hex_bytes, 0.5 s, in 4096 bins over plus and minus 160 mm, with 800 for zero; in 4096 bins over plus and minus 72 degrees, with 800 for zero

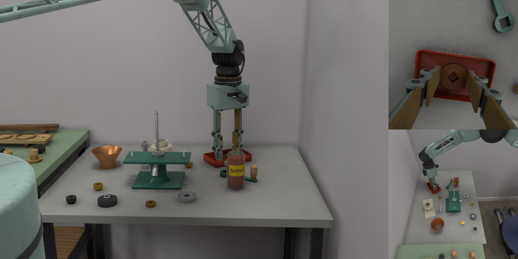R 107 481 1410, 0 100 0, -89 0 -46, 52. Base. Camera 512, 0 27 96, 100 1 0

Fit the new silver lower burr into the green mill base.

7FF7FD7F88008008009F6800800800
